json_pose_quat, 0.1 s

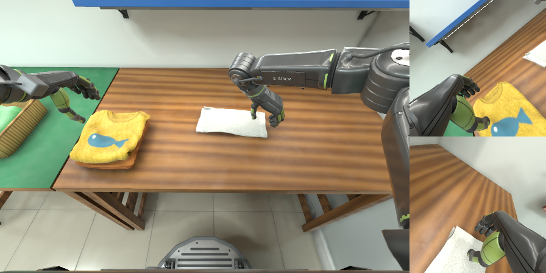R 538 -207 43, 9 -1 -100, -13 -99 0, 44, tips 15 17 124, 21 76 125, 4 76 125, -13 77 122, -27 79 109. L 447 311 172, 16 -10 -98, -97 17 -18, 61, tips 15 -9 124, 21 -85 126, 4 -85 125, -12 -84 122, -28 -87 109. Base. Head 0 52. Camera 97 2 487, 62 0 -78, 0 -100 0
{"right": {"position": [0.538, -0.207, 0.043], "rotation": [0.002, 0.997, -0.064, 0.043], "gripper": 0.044, "thumb": [0.015, 0.017, 0.124], "index": [0.021, 0.076, 0.125], "middle": [0.004, 0.076, 0.125], "ring": [-0.013, 0.077, 0.122], "little": [-0.027, 0.079, 0.109]}, "left": {"position": [0.447, 0.311, 0.172], "rotation": [0.030, -0.639, 0.763, -0.093], "gripper": 0.061, "thumb": [0.015, -0.009, 0.124], "index": [0.021, -0.085, 0.126], "middle": [0.004, -0.085, 0.125], "ring": [-0.012, -0.084, 0.122], "little": [-0.028, -0.087, 0.109]}, "base": [0.000, 0.000, 0.000], "head": [-0.001, 0.899]}

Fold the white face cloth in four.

{"right": {"position": [0.538, -0.207, 0.038]}, "left": {"rotation": [0.030, -0.638, 0.764, -0.093], "index": [0.021, -0.085, 0.125], "ring": [-0.012, -0.085, 0.122]}, "head": [0.001, 0.899]}
